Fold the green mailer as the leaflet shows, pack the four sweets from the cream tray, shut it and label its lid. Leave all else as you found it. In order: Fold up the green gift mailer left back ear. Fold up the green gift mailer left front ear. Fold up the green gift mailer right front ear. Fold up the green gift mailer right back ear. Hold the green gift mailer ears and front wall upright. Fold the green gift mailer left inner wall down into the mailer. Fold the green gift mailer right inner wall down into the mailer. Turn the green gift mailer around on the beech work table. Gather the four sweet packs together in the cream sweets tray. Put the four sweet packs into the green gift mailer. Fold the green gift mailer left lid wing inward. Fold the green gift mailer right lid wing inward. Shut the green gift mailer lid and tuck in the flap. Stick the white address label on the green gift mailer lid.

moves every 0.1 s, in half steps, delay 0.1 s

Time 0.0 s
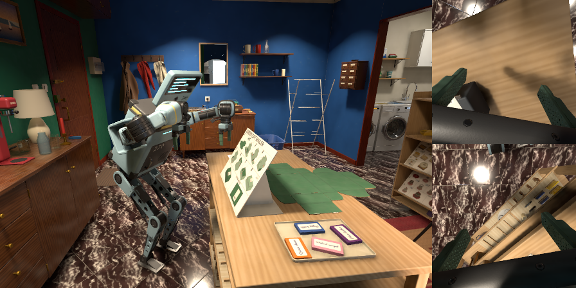C516 R452597566500600500545500589110e419555498 L515605615501600500544500590110e515562692

hold
R500496500e506506502 L500496500
R500486500e513516499 L500486500e503508497
R500474500e518514503 L500472500e504510493
R500462500e515502504 L500462500e502496494
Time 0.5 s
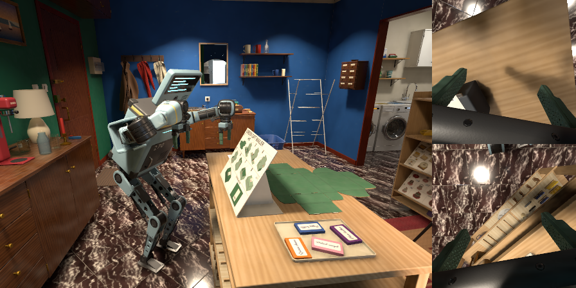C516 R452593566500600500545500589110e421557498 L515601615501600500544500590110e516563691

R499452502e514490508 L500452500501500498500e500480492
R499446502499500498500e514488508 L500444500e498476491
R500450500e510482509 L500450500e496476493
R500458500e505478505 L500458500e497472497
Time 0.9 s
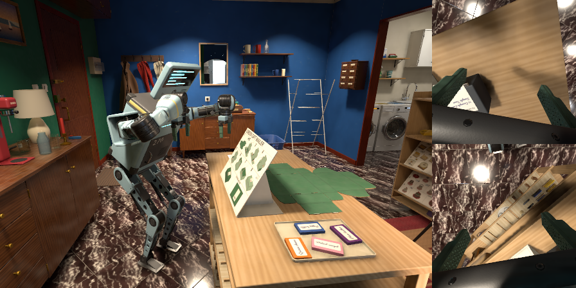C516 R452582566502600499545500589110e424554500 L515590615501600500544500590110e516558689

R500464500e503478505 L500462500500500500500e496472499
R500464500e503478505 L500464500e496476499
R500464500e500478506 L500464500e496474499
R500462500e498474506 L500462500e494468498
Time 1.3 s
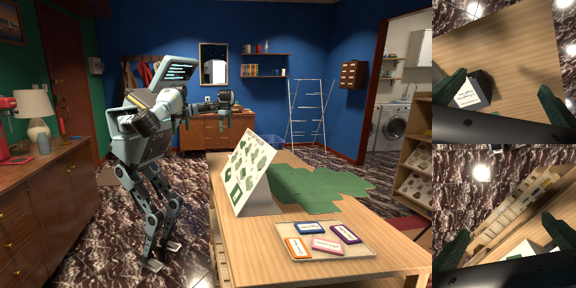C516 R452573566501600499545500589110e425549501 L515581616501600500544500590110e515552689

R500458500e498468506 L500456500e492462500
R500456500e498468508 L498456499498500499500e492462498
R499460502e496472507 L498460499e492466500
R500460500e495472509 L500460500e490464497
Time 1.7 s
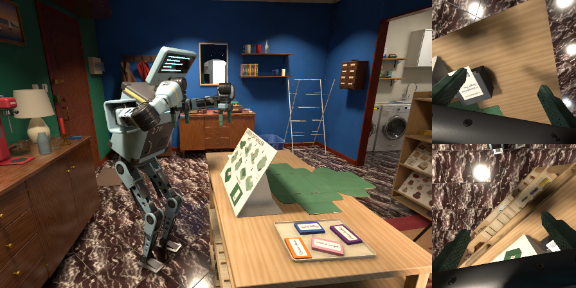C516 R452565566501600499545500589110e424544502 L514573616502600499544500590110e513546689

R500460500e493472509 L500460500e488462497
R500468500e492474508 L500468500502500501500e488466499
R500478500e486478506 L502482501e488472499
R502492499501500502500e489490503 Le490490499
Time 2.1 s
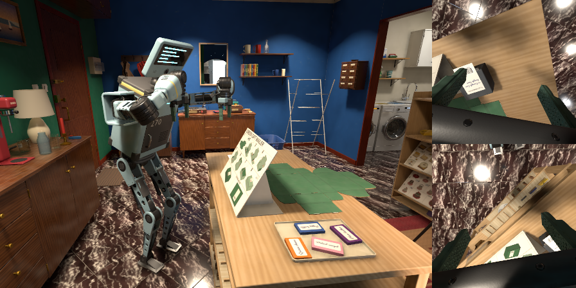C516 R452557566501600499545500589110e422537504 L515565616501600500544500590110e510536688

R502500499 L501502498499500502500
L500506500
hold
L500494500501500498500
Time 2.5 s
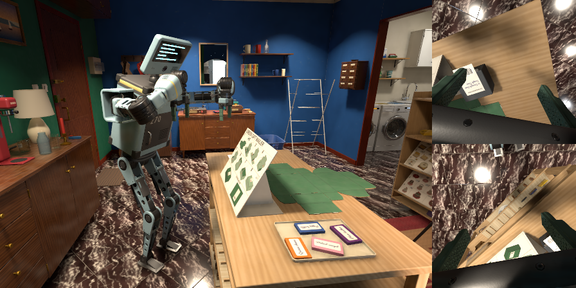C516 R452557565500600500545500589110e421537504 L515565615500600500544500590110e510537688

hold
B500500499
B498501495
B496503490
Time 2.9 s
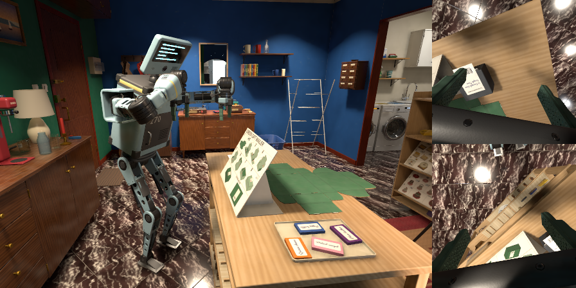C516 R452557565500600500545500589110e420536504 L515565615501600500545500589110e510537687

B494505485
B492507479
B490508474
B488510469
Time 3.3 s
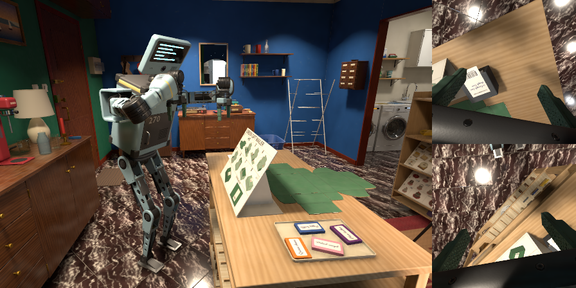C516 R447557566500600500550500587110e414536506 L512565612501600500549500587110e511537685

B487511465
B485513460
B483514455
B482516450
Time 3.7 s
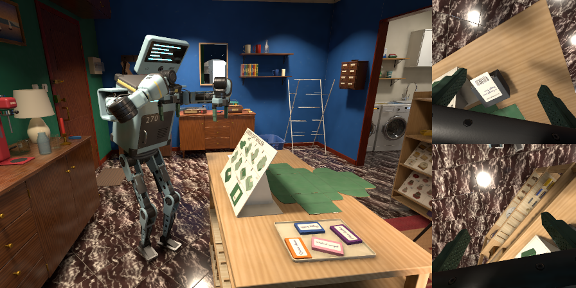C516 R436557567500600500559500581110e397536511 L506565605501600500559500581110e513537679

B481517447
B479519443
B477520439
B476521435
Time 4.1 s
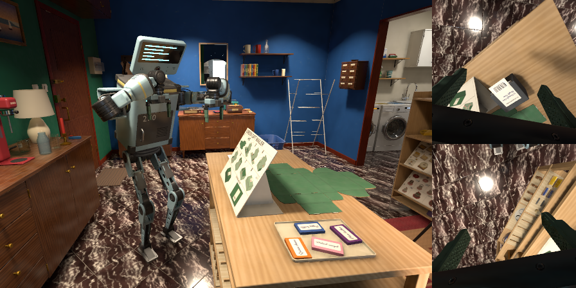C516 R418557572500600500574500568110e367536526 L494565596501600500574500568110e515537666

R499500502 B475522432
B474523429
B473524426
B473525424
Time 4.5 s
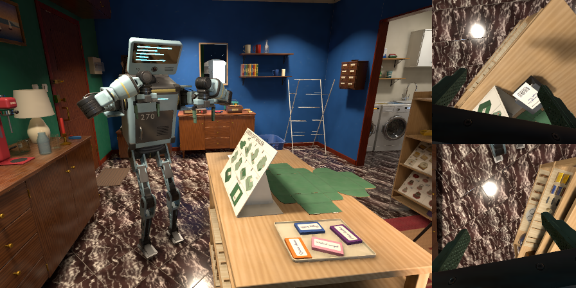C516 R399557582500600500587500550110e339536548 L478565588501600500586500550110e514537652

B472526422
B471527420
B470527418
B470527417
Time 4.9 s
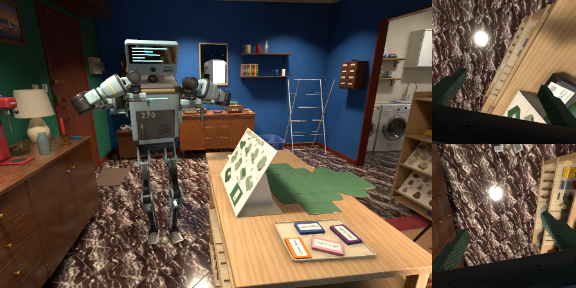C516 R381557597500600500596500527110e314536579 L460565584500600500596500527110e510537637

B470528416
B470528415
B470528415
B469528416
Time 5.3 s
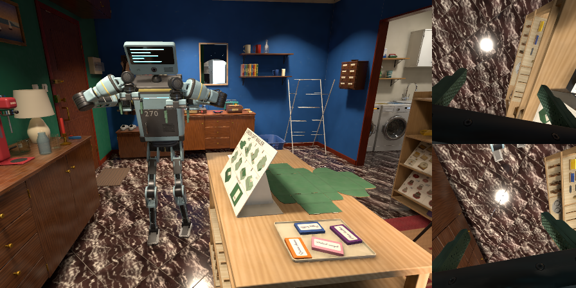C516 R366557618500600500600500501110e298536617 L439565585500600500600500502110e501537623

B469528416
B470528416
B471527417
B471527419
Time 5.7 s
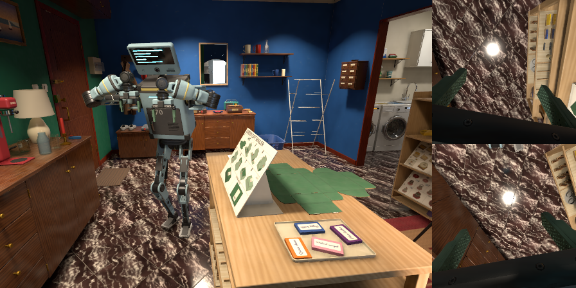C516 R358557641500600500597500476110e291536658 L420565591500600499597500476110e489537611

B471526421
B472525423
B473524426
B474524428
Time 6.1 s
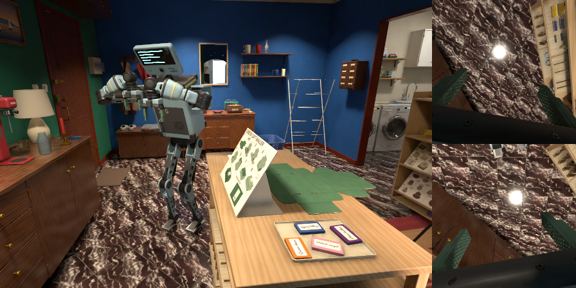C516 R355557662500600500590500456110e293536688 L406565599500600499590500456110e480537605

B475523431
B476522434
B477520438
B478519441
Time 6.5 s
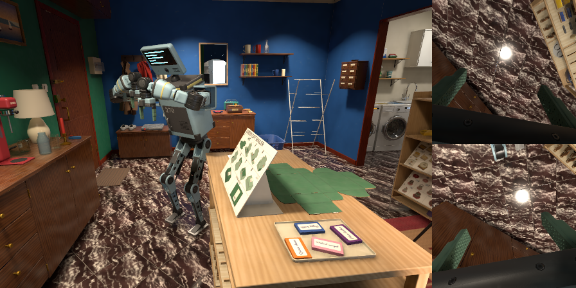C516 R358557684500600500577500436110e306536728 L392565612500600499577500436110e464537600

B480517445
B481516449
B483515454
B484513458
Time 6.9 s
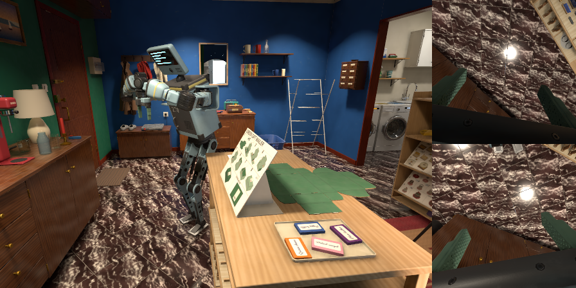C516 R363557699500600500566500425110e318536750 L385565622500600499566500425110e454537599

B486512462
B488510468
B490508473
B491507478
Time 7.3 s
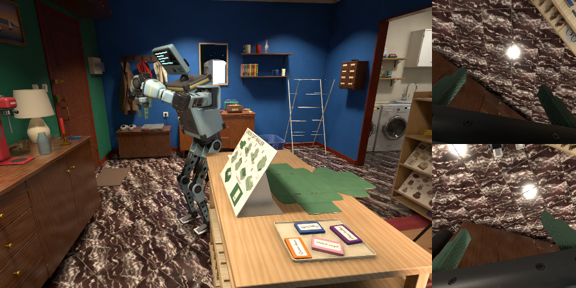C516 R367557708500600500558500418110e328536764 L381565629500600499558500419110e448537599

B493506483
B496504488
B498502493
B498500497
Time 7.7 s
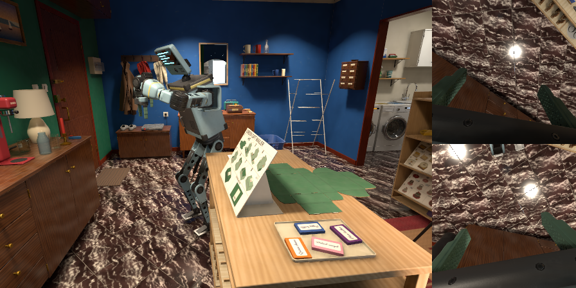C516 R369557711500600500554500416110e332536769 L380565632500600499555500416110e445537599

B496501498
B492502497
B488504496
B483506494
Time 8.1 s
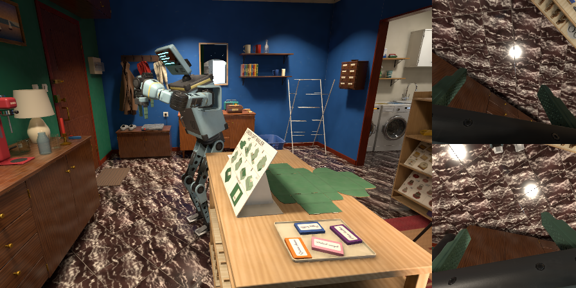C516 R372557713500600500554500416110e335536771 L382565633500600499554500416110e447537600

B478507492
B473508490
B469509489
B466511487
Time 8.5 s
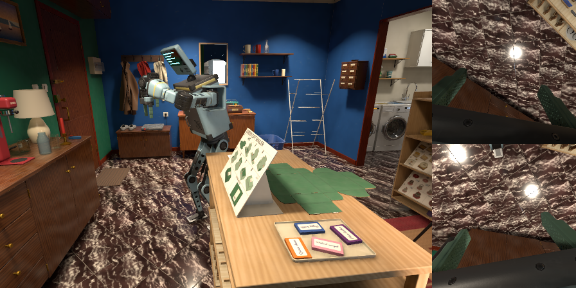C516 R381557717500600500552500414110e344536775 L389565638500600499552500415110e452537603

B462512485
B458513484
B454515483
B451516482
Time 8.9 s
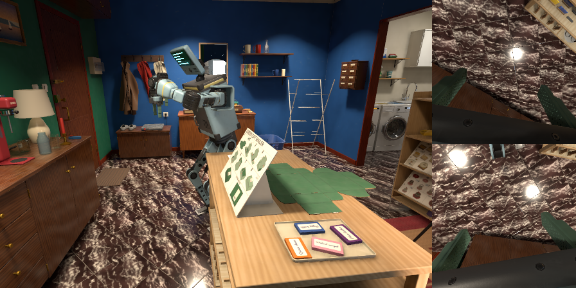C516 R400557727500600500547500412110e369536788 L405565647500600499547500412110e467537609

B448517481
B445518480
B442519478
B439519477
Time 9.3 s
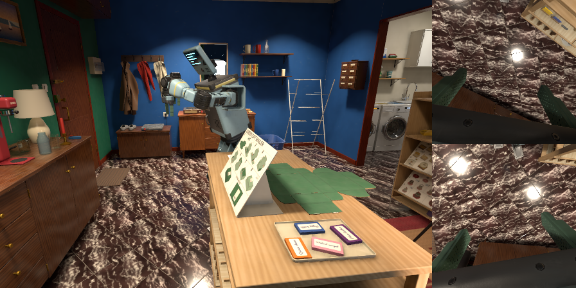C516 R422557736500600500542500409110e390536797 L422565656500600499542500409110e480537614

B437520476
B436521476
B434522475
B433522475
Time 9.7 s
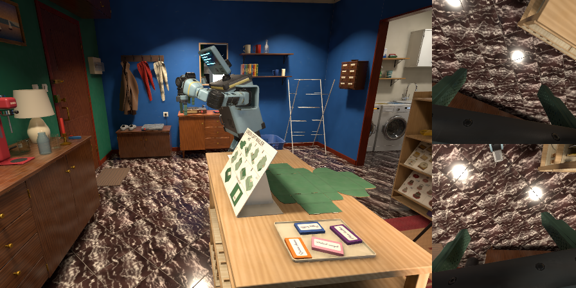C516 R455557747500600500534500406110e432536812 L448565667500600499535500406110e504537621

B432522475
B431522474
B430523474
B430523474
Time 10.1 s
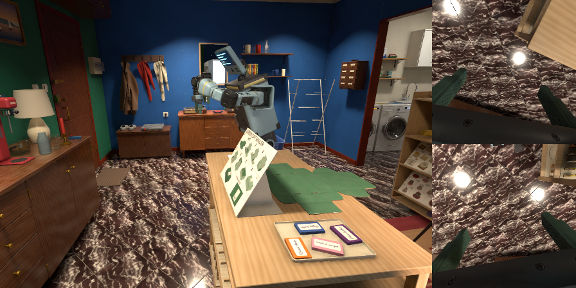C516 R487557755500600500527500404110e469536821 L474565676500600499527500404110e527537626

B430523474
B430523474
B431523474
B433522474
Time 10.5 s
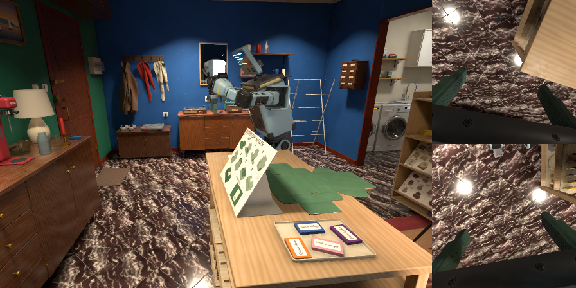C516 R521557761500600500519500402110e508536828 L501565683499600500519500402110e550537628

B434521475
B435521476
B437521477
B440520478
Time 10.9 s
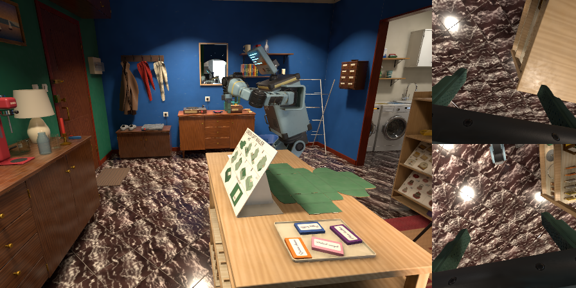C516 R552557763500600500511500401110e545536831 L527565687499600500512500401110e571537629

B442519478
B445517479
B448516480
B451516482
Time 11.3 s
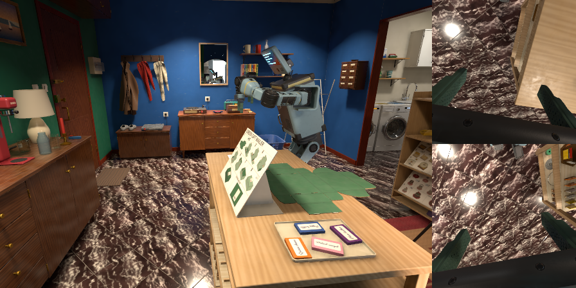C516 R579557764500600500505500400110e576536832 L549565690499600500505500400110e589537629

B454515483
B457513484
B461512486
B465511487
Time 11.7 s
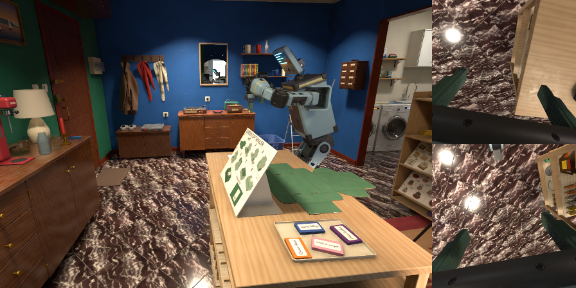C516 R600557763500600500500500400110e600536831 L567565690499600500500500400110e603537628

B470510489
B474508490
B478507492
B483505493
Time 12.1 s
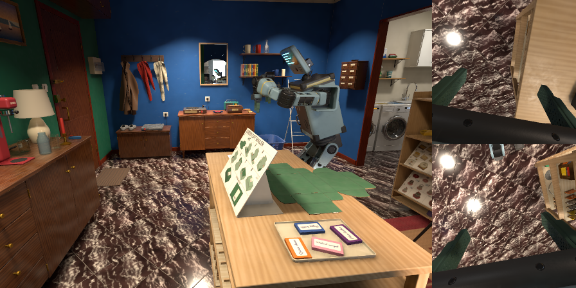C516 R613557761500600500497500400110e615536830 L577565690499600500497500400110e612537626

B487504495
B492502497
B496501499
hold
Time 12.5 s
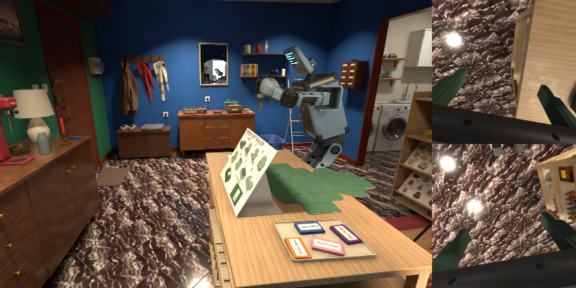C516 R618557761500600500496500400110e620536830 L581565690499600500496500400110e615537626

B500502500
B500504500
B499506500
B498508501
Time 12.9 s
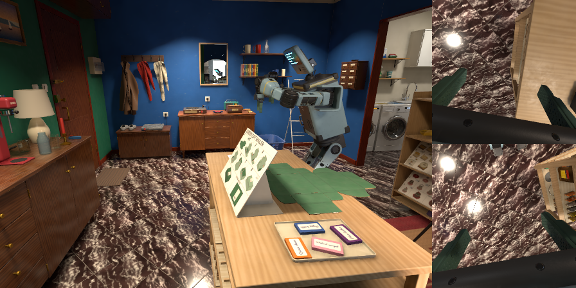C516 R617557760500600500496500400110e620536829 L580565689499600500496500400110e615537625

B498510501
B498511501
B498513501
B498515501
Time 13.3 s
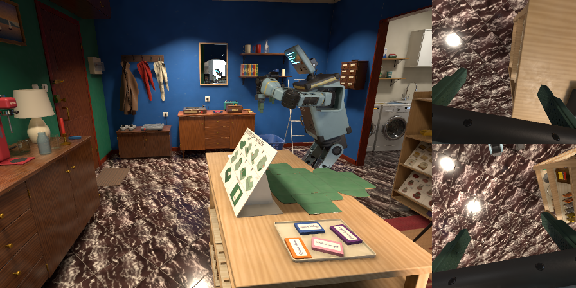C516 R618557755500600500496500400110e621536823 L581565683499600500497500400110e616537619

B497516501
B497518502
B497520502
B497521502
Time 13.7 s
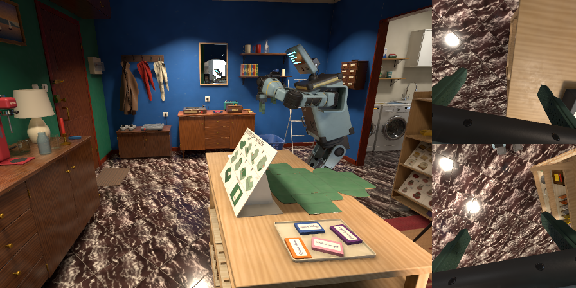C516 R619557746500600500497500400110e621536815 L583565675499600500497500400110e618537611

B496522501
B496524502
B496526502
B496527502
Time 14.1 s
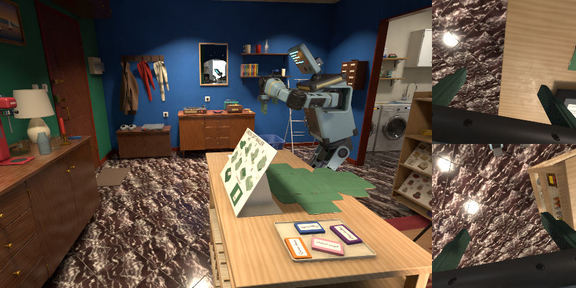C516 R620557735500600500497500400110e622536804 L584565664499600500498500400110e620537600

B495528502
B495529503
B495530503
B495532502
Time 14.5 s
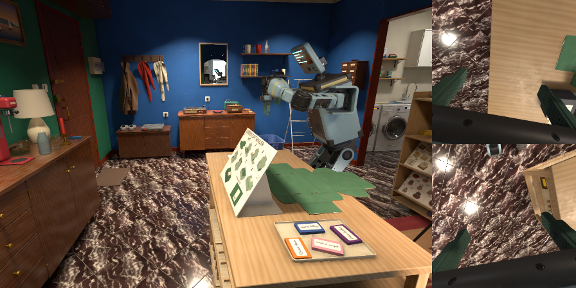C516 R621557723500600500498500400110e623536794 L586565651499600500498500400110e622537590

B495533502
B494534503
B494535503
B494536503
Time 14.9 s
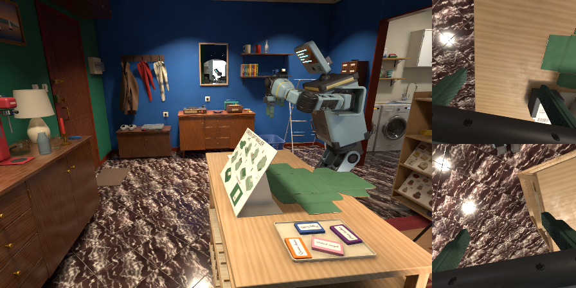C516 R623557708500600500499500400110e624536778 L589565636499600500499500400110e624537575

B494536503
B494537503
B494538503
B494538503
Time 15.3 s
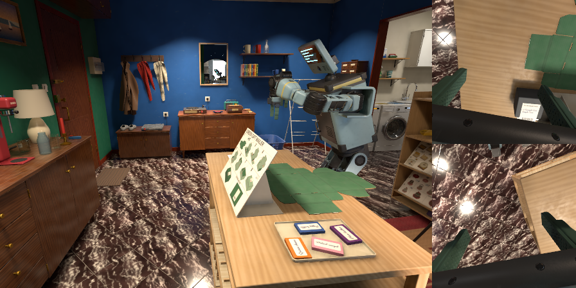C516 R626557691500600500500500400110e626536761 L592565618499600500500500400110e628537558

B494539503
B494539503
B493540503
B493540503
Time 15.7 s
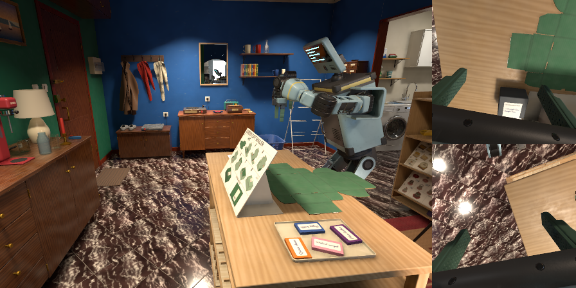C516 R628557673500600500501500400110e628536743 L595565600499600500501500400110e632537540

B493540503
B494540504
B494540504
B494540503
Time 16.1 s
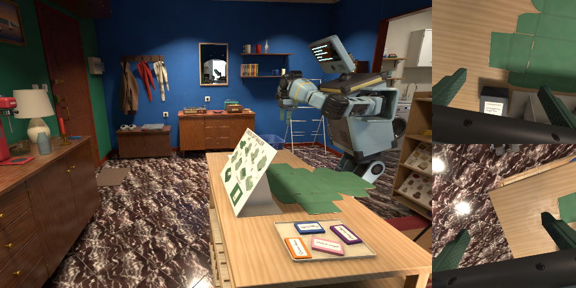C516 R631557654500600500502500400110e630536725 L598565581499600500502500400110e636537521

B493540503
B493540503
B493539503
B494539503
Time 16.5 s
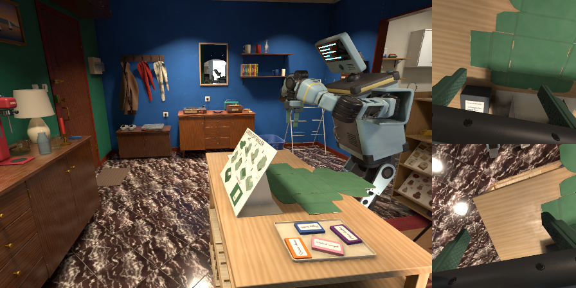C516 R635557633500600500503500400110e633536702 L603565559499600500503500400110e641537498

B494539503
B494538503
B494537503
B494537503
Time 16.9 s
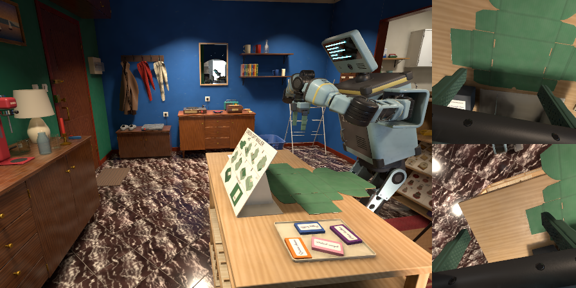C516 R637557617500600500504500400110e635536688 L606565544499600500504500400110e645537485

B494536503
B494535503
B494534503
B495533503
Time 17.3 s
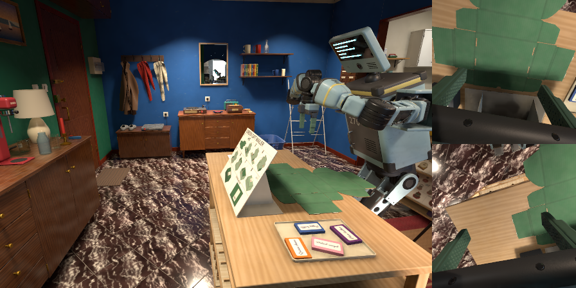C516 R641557599500600500505500400110e638536667 L610565525499600500505500400110e650537464

B495532503
B495531502
B495530502
B495528502
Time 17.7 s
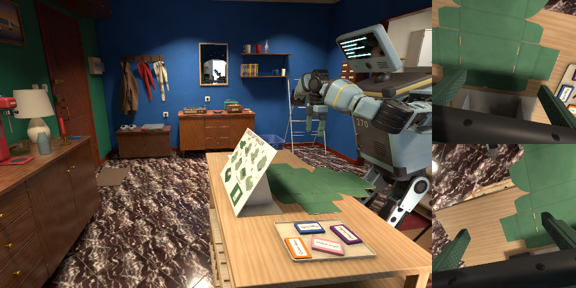C516 R643557584500600500505500400110e640536653 L613565510499600500506500400110e654537450

B496527502
B496526502
B496524502
B496523502
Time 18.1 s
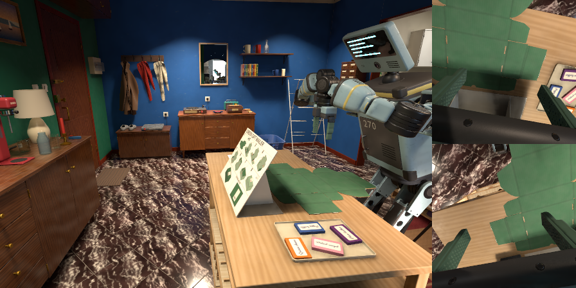C516 R645557574500600500506500400110e641536644 L616565499499600500506500400110e656537441

B497521502
B497520502
B497518502
B497517501
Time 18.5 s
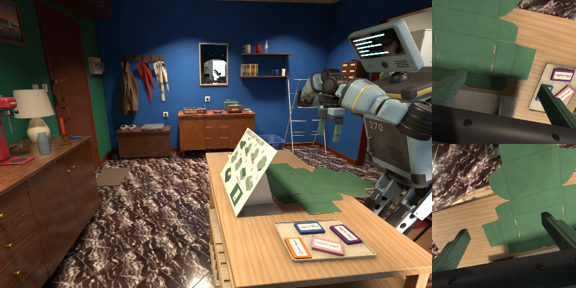C516 R647557564500600500507500400110e643536634 L618565490499600500507500400110e659537431

B497515501
B498513501
B498511501
B499510501
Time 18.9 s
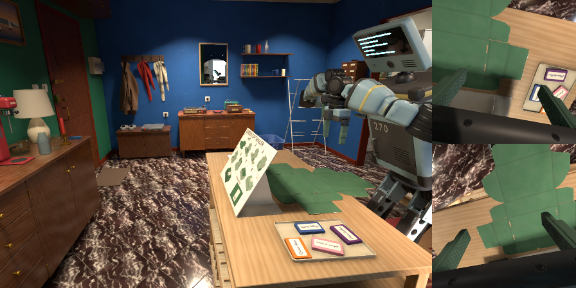C516 R649557557500600500507500400110e644536626 L620565482499600500507500400110e661537422

B499508501
B499506500
B499505500
hold
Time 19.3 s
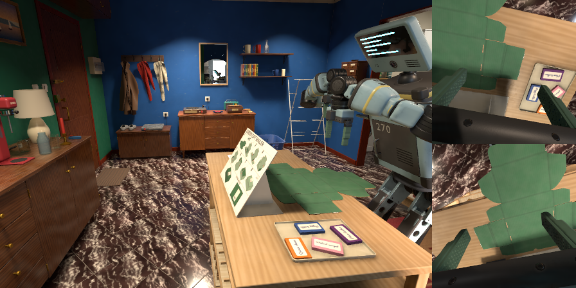C516 R649557554500600500507500400110e645536622 L621565479499600500507500400110e662537419

hold
hold
hold
B503497501
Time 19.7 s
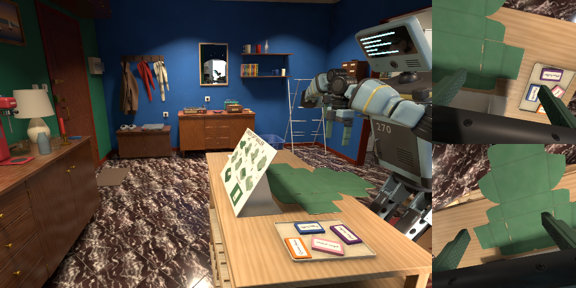C516 R649557554500600500507500400110e645536622 L621565479499600500507500400110e662537419

B510491505
B519483509
B525477511
B525475511
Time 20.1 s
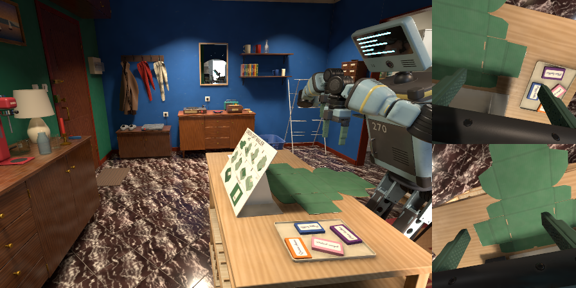C516 R644557556499600500509500400110e639536624 L616565481499600500509500400110e659537422

B521480510
B513488506
hold
hold
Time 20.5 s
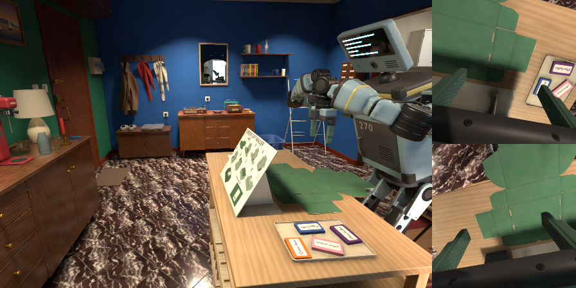C516 R633557562500600500511500401110e627536630 L608565486500600499512500401110e652537428

hold
hold
hold
hold
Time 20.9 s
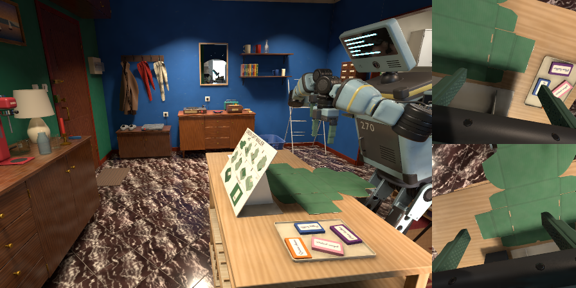C516 R634557561500600500511500401110e627536629 L609565485499600500512500401110e653537427

hold
hold
R496518505500526500492e510480524 L502516509498474499500e502482501
R490538512500554500483e520460545 L501532517496446499497e502462501
